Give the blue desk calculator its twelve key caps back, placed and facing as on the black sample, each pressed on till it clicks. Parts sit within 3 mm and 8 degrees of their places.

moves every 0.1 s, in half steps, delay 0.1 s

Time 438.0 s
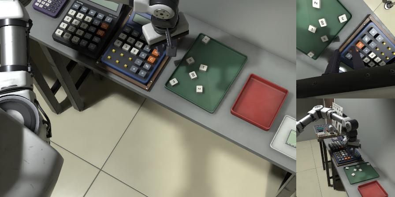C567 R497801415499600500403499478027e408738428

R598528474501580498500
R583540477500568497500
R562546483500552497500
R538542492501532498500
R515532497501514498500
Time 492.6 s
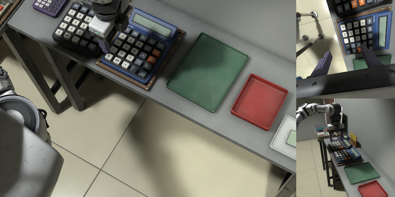C567 R459780414500600500551500586070e369735417

done
